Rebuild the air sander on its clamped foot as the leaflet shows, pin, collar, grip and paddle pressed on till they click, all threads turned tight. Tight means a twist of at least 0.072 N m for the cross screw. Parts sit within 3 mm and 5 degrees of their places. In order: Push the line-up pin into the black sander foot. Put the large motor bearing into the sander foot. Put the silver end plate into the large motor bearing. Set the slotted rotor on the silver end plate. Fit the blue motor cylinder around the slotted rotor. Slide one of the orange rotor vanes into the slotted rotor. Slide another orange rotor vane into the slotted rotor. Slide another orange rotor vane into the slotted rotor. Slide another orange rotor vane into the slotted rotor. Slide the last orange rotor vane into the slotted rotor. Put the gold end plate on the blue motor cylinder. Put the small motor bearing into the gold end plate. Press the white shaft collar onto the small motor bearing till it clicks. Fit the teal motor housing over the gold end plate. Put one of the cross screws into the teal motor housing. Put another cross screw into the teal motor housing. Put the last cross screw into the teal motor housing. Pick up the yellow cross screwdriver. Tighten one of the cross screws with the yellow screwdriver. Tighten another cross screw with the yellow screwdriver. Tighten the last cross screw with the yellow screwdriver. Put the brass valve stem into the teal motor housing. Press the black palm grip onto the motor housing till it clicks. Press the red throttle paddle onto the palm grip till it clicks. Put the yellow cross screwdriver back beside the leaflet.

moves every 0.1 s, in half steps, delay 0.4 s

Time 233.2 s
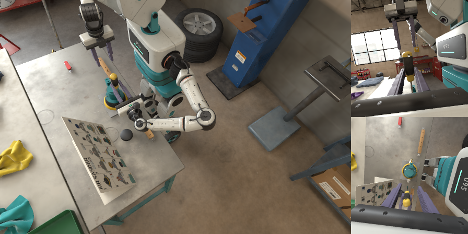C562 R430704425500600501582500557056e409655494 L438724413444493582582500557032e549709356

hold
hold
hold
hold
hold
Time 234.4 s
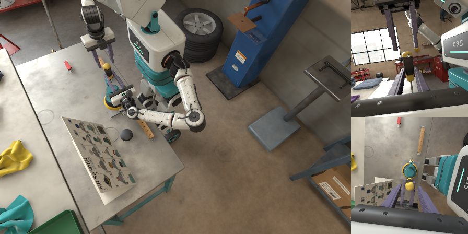C562 R431707425500600501582500557056e408655494 L430724426443494582582500557032e538707353

R500522500
R500508500
hold
hold
R500498500500500500460
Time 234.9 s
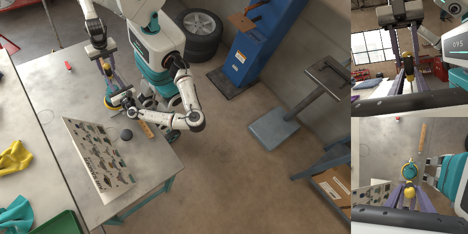C562 R430720425500600501582500557050e405658495 L430724425443494582582500557032e538707353

R500498500500500500460
R502500499500500500460
R502500499500500500463
R500500500
hold
hold
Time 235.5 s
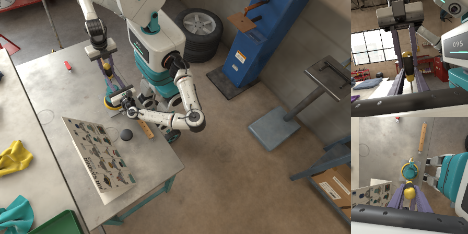C562 R430720425500600501582500557034e404658495 L430724425443494582582500557032e538707353

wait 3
L501500502500502500516
L502500499
L511500485
R500500500 L525498464
L542500438
L551500424
L554500420
